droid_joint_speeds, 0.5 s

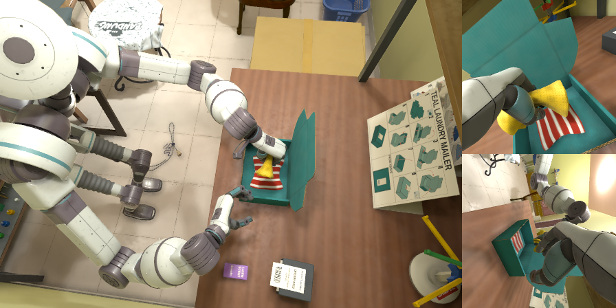R joints 60 30 1 111 82 -83 -83, 743 -221 951, 68 28 -68, -20 96 19, 50, tips 22 23 153, 30 93 155, 5 93 155. L joints 90 20 -52 101 28 -96 52, 815 -14 898, 1 -1 -100, -100 1 -1, 0, tips 21 -42 153, 30 -62 154, 6 -63 154. Torso joints 352. Base. Camera 750 -447 1881, -8 41 -91, 99 12 -3

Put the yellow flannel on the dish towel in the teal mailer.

[-0.01, 0.00, 0.00, 0.00, 0.00, 0.00, 0.00, 0.58, 0.000, 0.000, 0.000, 0.000, 0.000, 0.000, 0.000, 0.000, 0.000, -0.17, 0.03, -0.08, -0.05, -0.13, 0.20, 0.03, 1.00, 0.000, 0.000, 0.000, 0.000, 0.000, 0.000, 0.000, 0.000, 0.000, 0.002, 0.000, 0.000, 0.000]
